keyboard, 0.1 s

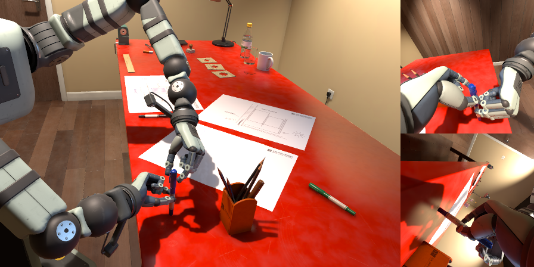R -35 458 512, 85 40 33, -35 -3 94, 2, tips 14 28 105, 13 49 105, 6 37 56, -9 35 49. L -26 400 514, -37 79 -49, -71 10 69, 13, tips 13 -21 105, 13 -58 105, 5 -37 62, -8 -34 55. Camera 525, 4 50 87, 100 -7 0

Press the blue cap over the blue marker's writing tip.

R> x2 L> i2 e2 l4
